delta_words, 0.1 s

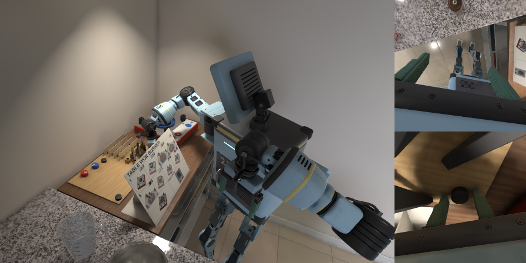R -175 916 1131, 21 98 1, -5 0 100, 45. L 177 538 463, 0 100 0, -65 0 76, 110. Base. Camera 1825, 5 54 84, 99 -10 0

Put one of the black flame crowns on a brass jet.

R down 3 L right 0 B500500500
